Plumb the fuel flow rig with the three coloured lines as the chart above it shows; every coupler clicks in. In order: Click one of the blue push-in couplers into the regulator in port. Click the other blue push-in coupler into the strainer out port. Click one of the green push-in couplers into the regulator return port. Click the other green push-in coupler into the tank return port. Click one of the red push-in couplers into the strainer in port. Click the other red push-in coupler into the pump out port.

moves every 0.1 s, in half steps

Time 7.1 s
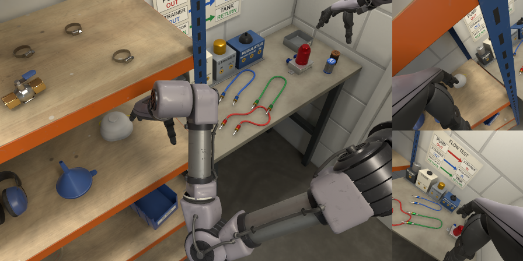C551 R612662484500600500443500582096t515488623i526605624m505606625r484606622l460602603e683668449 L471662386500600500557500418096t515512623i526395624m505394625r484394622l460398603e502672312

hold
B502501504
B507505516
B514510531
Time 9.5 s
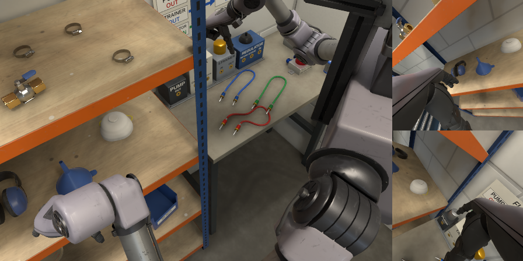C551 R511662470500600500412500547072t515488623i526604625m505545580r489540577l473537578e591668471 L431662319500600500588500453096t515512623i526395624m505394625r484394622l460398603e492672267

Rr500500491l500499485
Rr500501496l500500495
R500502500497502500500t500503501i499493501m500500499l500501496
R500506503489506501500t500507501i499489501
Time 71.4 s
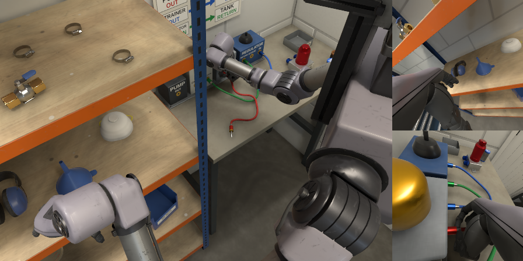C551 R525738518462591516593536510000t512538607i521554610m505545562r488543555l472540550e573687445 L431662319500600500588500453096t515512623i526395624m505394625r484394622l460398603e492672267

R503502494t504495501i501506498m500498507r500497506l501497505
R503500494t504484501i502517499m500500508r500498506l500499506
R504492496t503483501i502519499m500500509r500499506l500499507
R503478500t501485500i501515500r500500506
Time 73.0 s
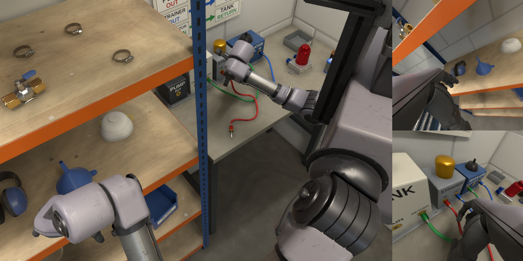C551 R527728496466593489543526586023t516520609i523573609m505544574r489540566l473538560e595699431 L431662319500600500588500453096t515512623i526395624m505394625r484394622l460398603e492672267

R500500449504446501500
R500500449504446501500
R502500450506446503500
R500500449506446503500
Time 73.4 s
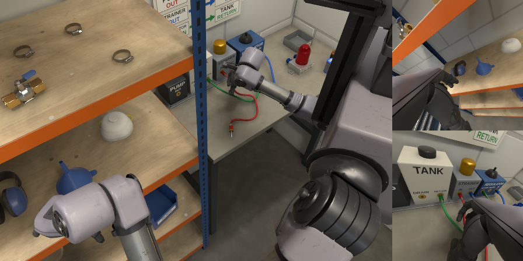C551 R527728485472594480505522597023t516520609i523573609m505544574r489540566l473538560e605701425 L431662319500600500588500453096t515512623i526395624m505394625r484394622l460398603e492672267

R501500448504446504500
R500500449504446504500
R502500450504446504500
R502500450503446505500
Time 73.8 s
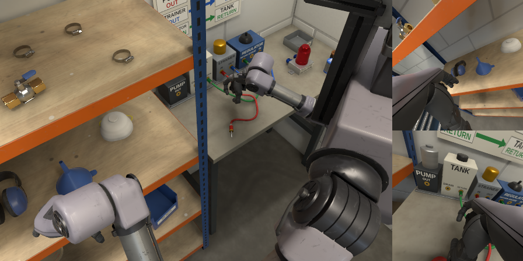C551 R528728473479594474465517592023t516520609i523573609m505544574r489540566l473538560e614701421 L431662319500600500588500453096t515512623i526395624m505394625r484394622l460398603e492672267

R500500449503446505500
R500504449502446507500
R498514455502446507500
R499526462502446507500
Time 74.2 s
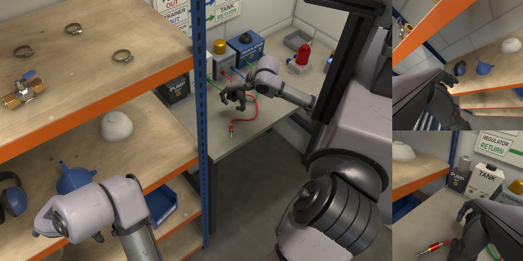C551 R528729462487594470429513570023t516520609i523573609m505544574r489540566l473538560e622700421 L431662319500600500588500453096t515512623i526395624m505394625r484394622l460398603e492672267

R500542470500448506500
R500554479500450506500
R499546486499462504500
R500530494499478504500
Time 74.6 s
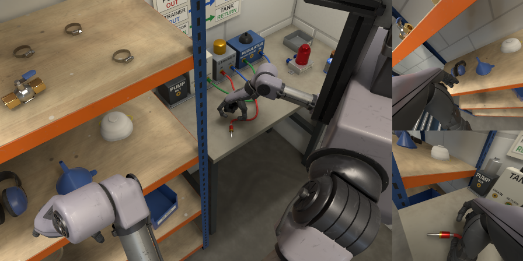C551 R528738457494594467410509543023t516520609i523573609m505544574r489540566l473538560e624698424 L431662319500600500588500453096t515512623i526395624m505394625r484394622l460398603e492672267

R499514499499490501500
hold
R500500500
hold
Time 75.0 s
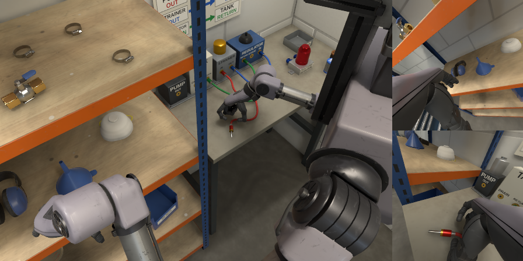C551 R528741456496594466407509536023t516520609i523573609m505544574r489540566l473538560e624698425 L431662319500600500588500453096t515512623i526395624m505394625r484394622l460398603e492672267

hold
hold
R497512497t500501500i500499500
R494524497t500504500i500495500
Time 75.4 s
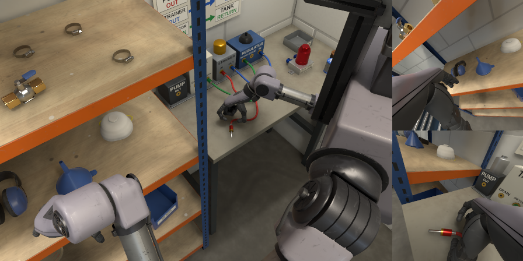C551 R528742456496594466407509536022t516521609i523572609m505544574r489540566l473538560e623699424 L431662319500600500588500453096t515512623i526395624m505394625r484394622l460398603e492672267

R494530497
R496530499t500504500i500495500
R499526499i500495500
R499518499i500495500
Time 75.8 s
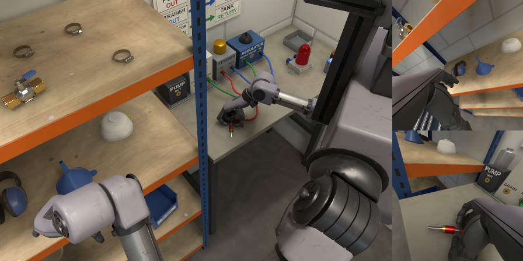C551 R527748456496594466407509536014t516525609i523565609m505544574r489540566l473538560e621700421 L431662319500600500588500453096t515512623i526395624m505394625r484394622l460398603e492672267

R500510500t500502500i500495500
R499506501t500502500i500495500
Rt500503500i500495501
R503504500500500500500t500504500i500496501
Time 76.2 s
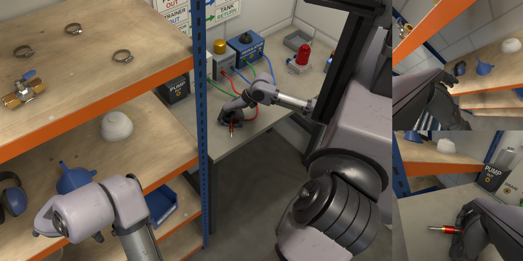C551 R526749456495594466407508537009t516528609i522559610m505544574r489540566l473538560e620700421 L431662319500600500588500453096t515512623i526395624m505394625r484394622l460398603e492672267

Rt500504500i500495500
Rt500504500i500495500
Rt499504500i499495500
R501502499t499504500i499495500
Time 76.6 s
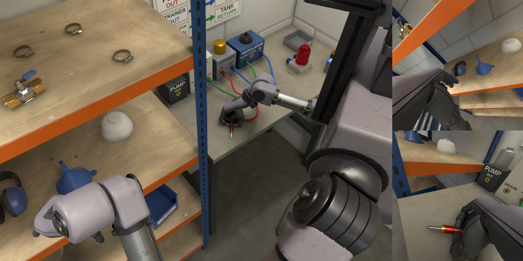C551 R527749456495594466407508537002t516532608i521554610m505544574r489540566l473538560e621700421 L431662319500600500588500453096t515512623i526395624m505394625r484394622l460398603e492672267

R501492499t499500500i500499500
R501478499500502500500t500508497i499493496m500500498r500500499l500500499
R500456500499512499500t502515493i499487491m500500497r500500497l500500497
R496442502498522496500t502512495i499489493m500500497
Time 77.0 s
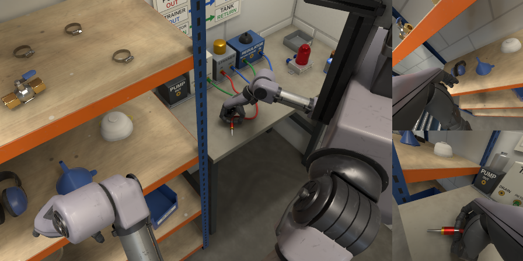C551 R527744456494594466409509540000t515533608i521553609m505544573r489540565l473538558e622700421 L431662319500600500588500453096t515512623i526395624m505394625r484394622l460398603e492672267

R492434503500538492500t501510496i499491495m500500497r500500497
R486438506498550490500t501511495i499489493m500500497r500500497l500500498
R479454508497554489500t502513494i499487492m500500497l500500498
R474470511497556489500t502515493i499486491m500500497r500500497l500500498
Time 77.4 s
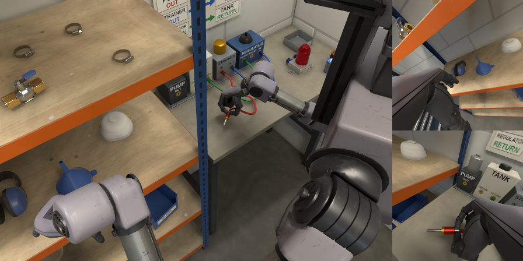C551 R524731457489594467428515568000t515534608i521552609m505544569r489540561l473538555e614703414 L431662319500600500588500453096t515512623i526395624m505394625r484394622l460398603e492672267

R468486509495556490500t503517491i499484489m500500497l500500498
R465496512494556489500t503519490i499483488m500500497r500501497l500501498
R462500512494556489500m500500497l500501498
R461500513492558490500m500500497r500501498l500501498
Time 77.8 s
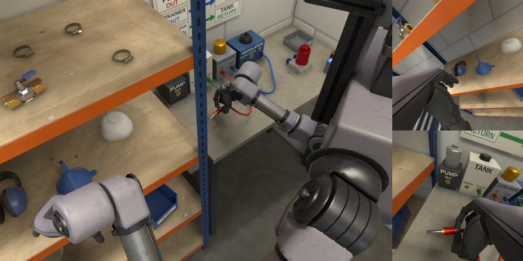C551 R517729460482593469464523590000t515534608i521552609m505544565r488541558l473539553e595704405 L431662319500600500588500453096t515512623i526395624m505394625r484394622l460398603e492672267

R462502512491556492500m500501498r500501498l500501498
R461502513491556492500
R461500513491556495500t503517492i499485490m500501499r500501499l500501499
R462500512490556496500i499484489
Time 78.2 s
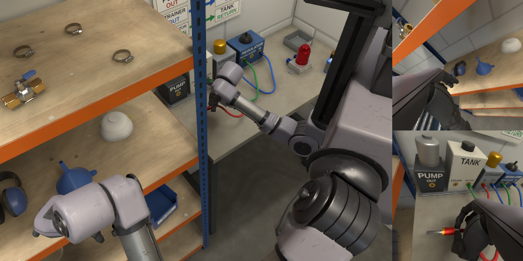C551 R507730463473592472511532594000t514534608i521552609m505545563r488542556l472540551e579702403 L431662319500600500588500453096t515512623i526395624m505394625r484394622l460398603e492672267

R464500510490556496500t504518491i499483488
R462500512490556496500t503514493i499486491
R461500513490556499500t502509496i499491495m500500499r500501499
R462500512490556502500t502510496r500501500
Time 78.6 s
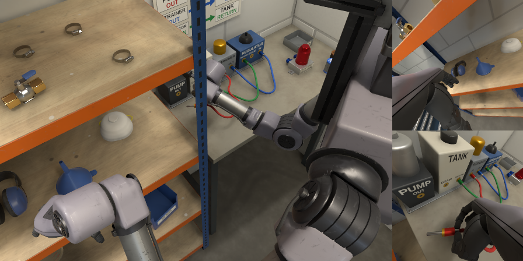C551 R498730466463591479549538578000t514534608i521552610m505545562r488543555l472540551e567697406 L431662319500600500588500453096t515512623i526395624m505394625r484394622l460398603e492672267

R465500512489554503500t502509496
R467500510489556503500m500500501
R472500510489556503500
R476506506490556505500
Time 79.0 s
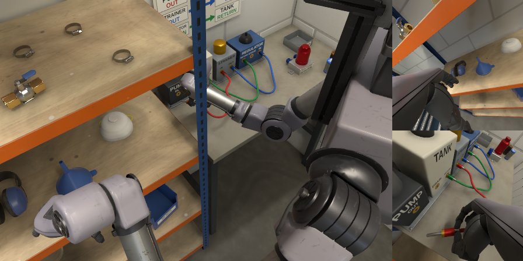C551 R492730469455588487573545552000t514534608i521552610m505545562r488544556l472540551e558692411 L431662319500600500588500453096t515512623i526395624m505394625r484394622l460398603e492672267

R483518504492554506500
R489528501492548506500
R494528500496534504500
R499522499497518503500
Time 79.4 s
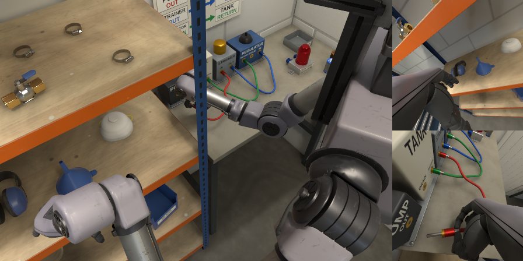C551 R489735470449586500584550521000t514534608i521552610m505545563r488544556l472540551e555690414 L431662319500600500588500453096t515512623i526395624m505394625r484394622l460398603e492672267

R500512500
R501502501500502500500
hold
hold
hold
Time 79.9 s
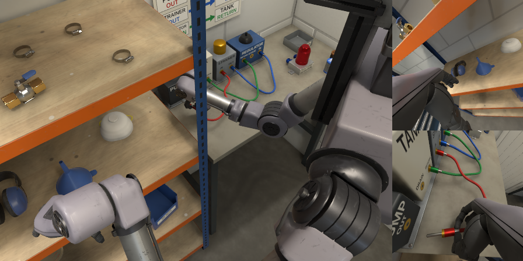C551 R489736470448586501584550520000t514534608i521552610m505545563r488544556l472540551e555691414 L431662319500600500588500453096t515512623i526395624m505394625r484394622l460398603e492672267

R497502503501506501500
R496502507501512501500
R494502513503520503500
R491502519503526503500
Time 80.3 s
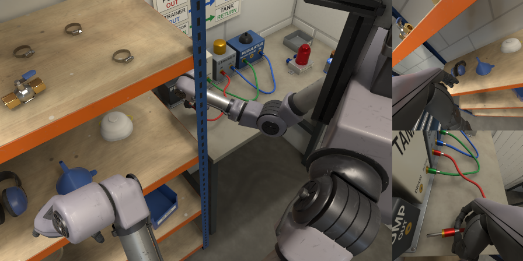C551 R488736472448585506585551513000t514534608i521552610m505545563r488544556l472540551e554690415 L431662319500600500588500453096t515512623i526395624m505394625r484394622l460398603e492672267

R492504515503524503500
R496502510503516503500
R499502504501508501500
hold
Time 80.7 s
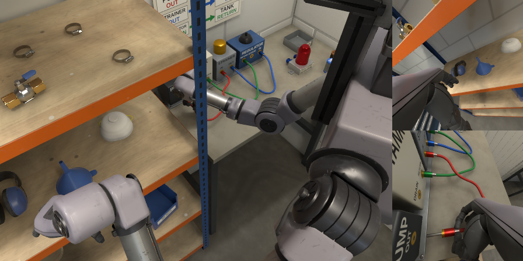C551 R487737474448584515585552503000t514534608i521552610m505545563r488544556l472540551e553689416 L431662319500600500588500453096t515512623i526395624m505394625r484394622l460398603e492672267

hold
hold
R499500501
R496500504
R493500507497500500500
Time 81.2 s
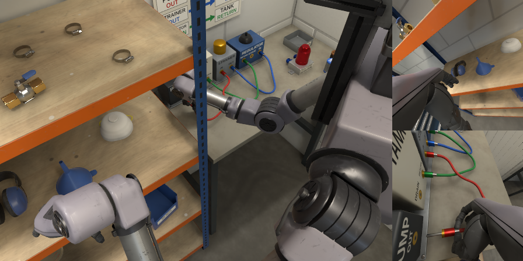C551 R486737475448584515585552503000t514534608i521552610m505545563r488544556l472540551e553688417 L431662319500600500588500453096t515512623i526395624m505394625r484394622l460398603e492672267

R492500509
R492500509
R493500507
R493500510
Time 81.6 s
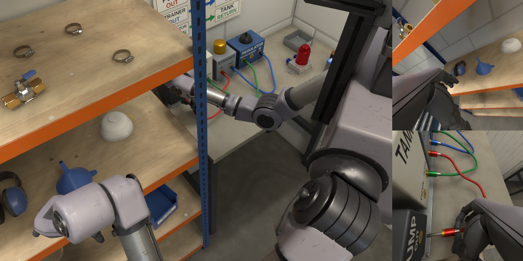C551 R485737477448584514585552502000t514534608i521552610m505545563r488544556l472540551e551687419 L431662319500600500588500453096t515512623i526395624m505394625r484394622l460398603e492672267

R492500512
R491500513
R488502513
R488504513
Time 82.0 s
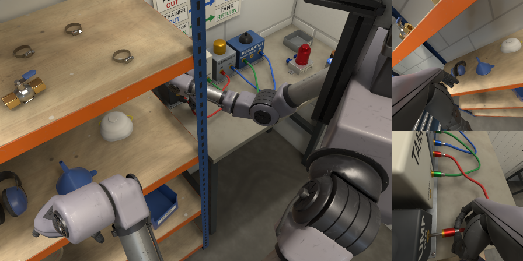C551 R483737479448584514585552502000t514534608i521552610m505545563r488544556l472540551e549684422 L431662319500600500588500453096t515512623i526395624m505394625r484394622l460398603e492672267

R488504513
R484500518
R480494522t503510496i499490494r500499500
R477488528t504512495i499488493
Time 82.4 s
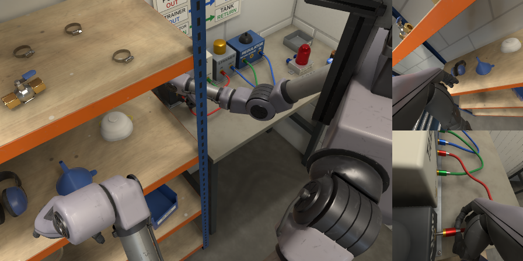C551 R480738482448584513585552502000t512535608i521552610m505545563r488543556l472540551e546681425 L431662319500600500588500453096t515512623i526395624m505394625r484394622l460398603e492672267

R480488525t505513494i499487491
R480486525t506514494i499484490
R476484527t507515493i499483488
R477484528t507516492i498481487
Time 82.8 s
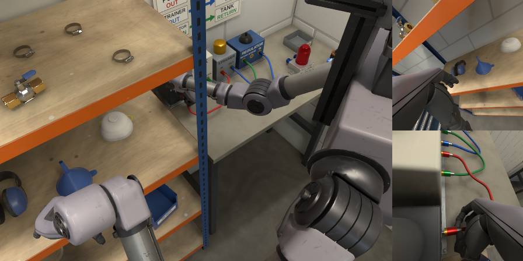C551 R478737485448585513586552502000t511538607i521554611m505545563r488543556l472540551e543677427 L431662319500600500588500453096t515512623i526395624m505394625r484394622l460398603e492672266

R483486519
R484486518
hold
R491492513
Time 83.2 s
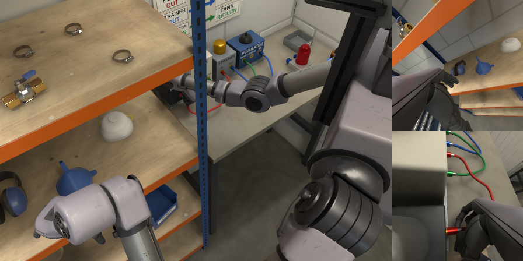C551 R478737485449585513586551501000t511538607i521554611m505545563r488543556l472540551e542676428 L431662318500600500588500453096t515512623i526395624m505394625r484394622l460398603e492672267

R499498507
R501500501
R504502498
R504502498
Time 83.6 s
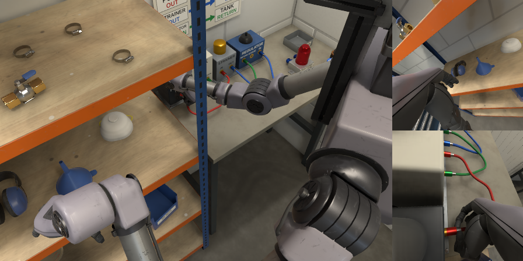C551 R478738485448584514585553502000t511537607i521553611m505545563r488543556l472540551e544678427 L431662319500600500588500453096t515512623i526395624m505394625r484394622l460398603e492672267

R503502497
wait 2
Rt507514493i499484488m500500501r500500501l500500501
R503502497t505502498i500497495m500499505r500499504l500498504
R504502496t504489502i501514499m500500506r500497507l501498506
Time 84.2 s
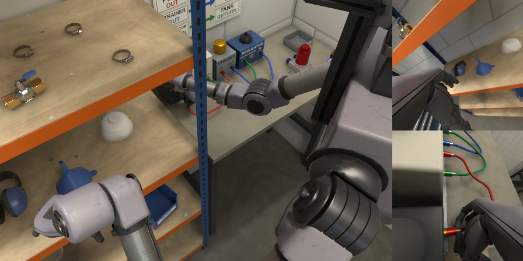C551 R478738485448584514585552502000t512535607i521554610m505544566r488542558l473539553e544678427 L431662319500600500588500453096t515512623i526395624m505394625r484394622l460398603e492672267

R504500496t504485501i502519499m500498508r500499506l500500506
R503486497t503484501i502519500m500499507r500499507l500499505
R500470500i501509500
R504448498503498503500t500497500
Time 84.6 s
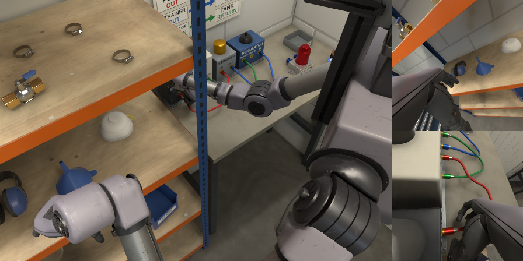C551 R479733484447584514585553503024t516519608i523573609m505543574r489540566l473538559e545679426 L431662319500600500588500453096t515512623i526395624m505394625r484394622l460398603e492672267

R510432498506494505500t500501500
R525426496510490507500i500499500
R541420494513486509500
R558422490513484512500
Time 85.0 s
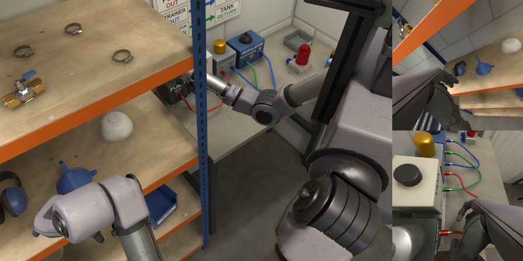C551 R484718484442580516582557512023t516520608i523572609m505543574r489540566l473538559e551685422 L431662319500600500588500453096t515512623i526395624m505394625r484394622l460398603e492672267

R570424488513484512500
R574430489513484512500
R577440489513484512500
R579464490515484513500
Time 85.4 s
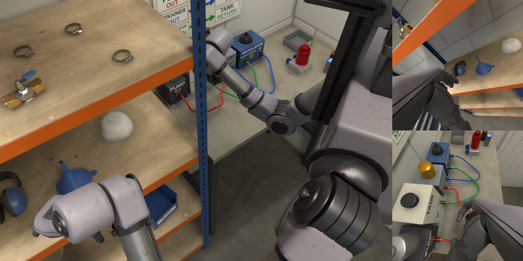C551 R501702481432571516572563529022t516520608i523572609m505543574r489540566l473538559e563694418 L431662319500600500588500453096t515512623i526395624m505394625r484394622l460398603e492672266

R574486489514484515500
R569498489511484515500
R558500493511484512500
R539500495509488511500
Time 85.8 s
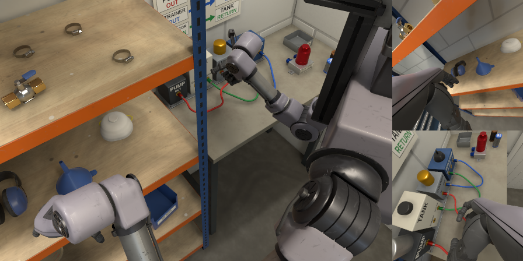C551 R515701478423562514561566543022t516520608i523572609m505543574r489540566l473538559e584701417 L431662319500600500588500453096t515512623i526395624m505394625r484394622l460398603e492672266

R522500496506492508500
R510500498
hold
hold
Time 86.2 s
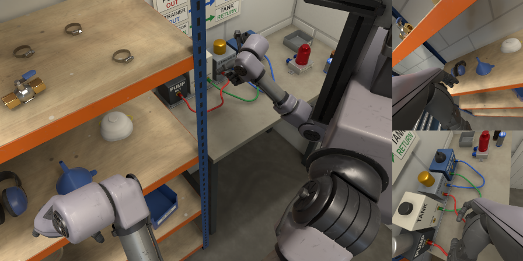C551 R517701478421560513559567546022t516520608i523572609m505543574r489540566l473538559e591703417 L431662319500600500588500453096t515512623i526395624m505394625r484394622l460398603e492672267

hold
hold
hold
hold
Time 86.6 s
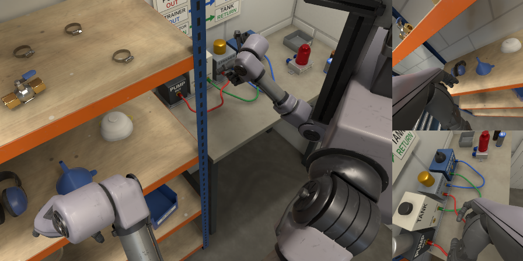C551 R517701478421560513559567546022t516520608i523572609m505543574r489540566l473538559e591703417 L431662319500600500588500453096t515512623i526395624m505394625r484394622l460398603e492672267

hold
hold
hold
hold
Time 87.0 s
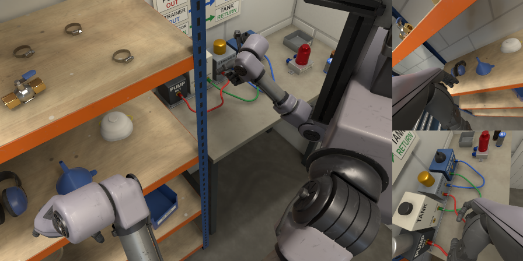C551 R517701478421560513559567546022t516520608i523572609m505543574r489540566l473538559e591703417 L431662319500600500588500453096t515512623i526395624m505394625r484394622l460398603e492672267

done
